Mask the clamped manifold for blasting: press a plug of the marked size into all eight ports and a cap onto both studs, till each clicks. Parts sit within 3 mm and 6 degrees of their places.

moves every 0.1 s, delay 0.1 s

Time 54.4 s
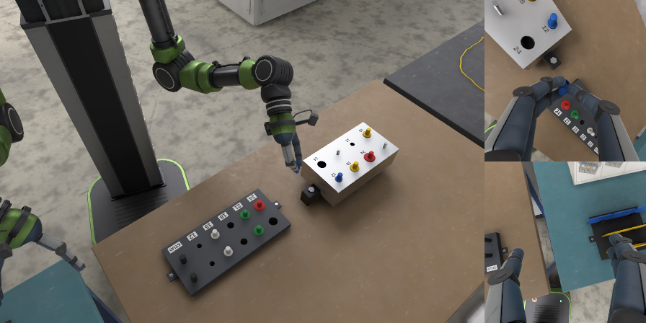C552 R398673315519585450411494455126t500425646i512574647m488574647e344661408 L535682396532591473485477404002t500510645i512491646m488491647e451667469

L561489539509495505500
L561490539512495511500
L560492538513496516500
L559494537513496519500
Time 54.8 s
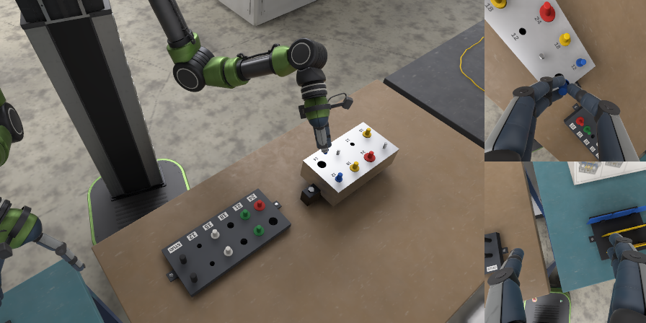C552 R398673315519585450411494455126t500425646i512574647m488574647e344661408 L556680409524596486492487401002t500510645i512491646m488491647e470661464

L559498538512497519500
L557503537510497518500
L544511530507497514500
L528517520505498509500
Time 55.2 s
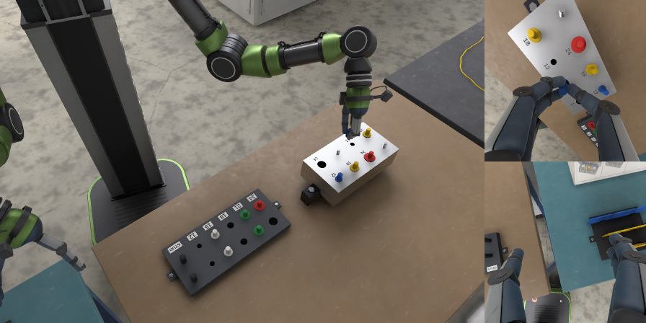C552 R398673315519585450411494455126t500425646i512574647m488574647e344661408 L574681420503600498497498400002t500510645i512491646m488491647e492648462

L513515511
hold
hold
hold
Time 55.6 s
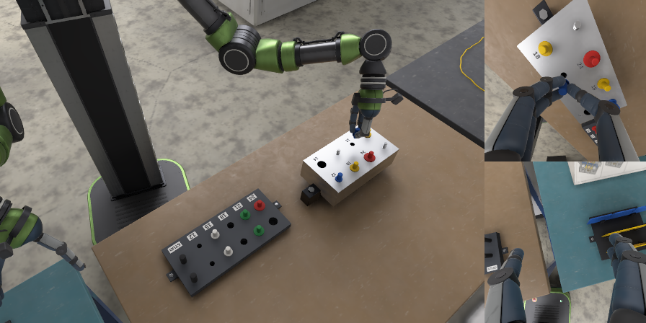C552 R398673315519585450411494455126t500425646i512574647m488574647e344661408 L578685423499600500498500400002t500510645i512491646m488491647e496645462

hold
hold
L499509501
L499517502
L498521502
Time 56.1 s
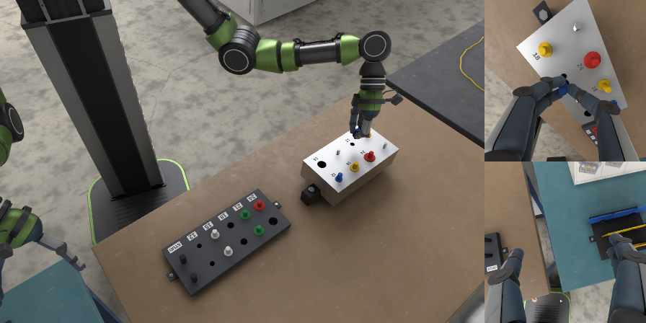C552 R398673315519585450411494455126t500425646i512574647m488574647e344661408 L578688423500600500498500400002t500510645i512491646m488491647e496646462

L498519501499500499500
L498515501
L498513501
hold
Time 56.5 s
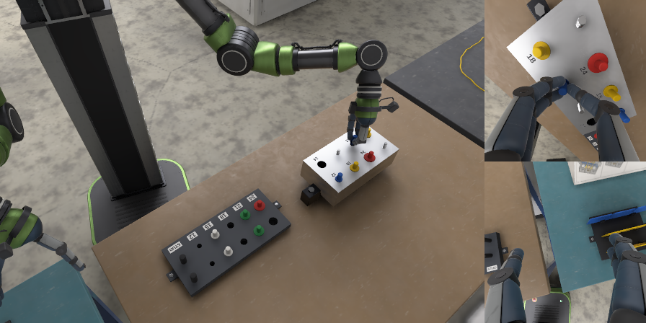C552 R398673315519585450411494455126t500425646i512574647m488574647e344661408 L578694423500600500498500400002t500510645i512491646m488491647e494647463

hold
hold
hold
L499503501t500494498i500504498m500505498
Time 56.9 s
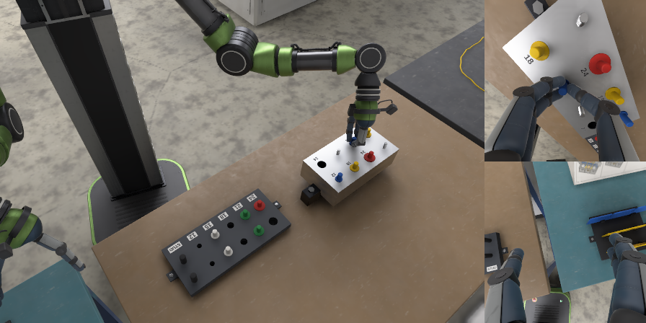C552 R398673315519585450411494455126t500425646i512574647m488574647e344661408 L578695423500600500498500400002t500510645i512492646m488491647e494647463

L499507501t500493497i500505498m500506497
L499511501i500506498
L499514501i500505498m500506498
L499514501t500493497
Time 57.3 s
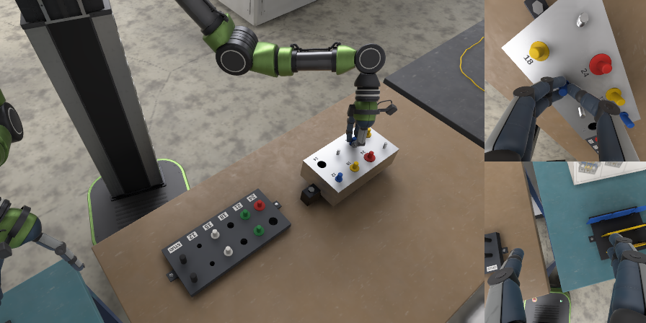C552 R397673315519585450411494455126t500425646i512574647m488574647e344661408 L578695423501600499498499400001t500510644i512493645m488492645e495647463

L499513500
L500508500
L500503500
L499498501
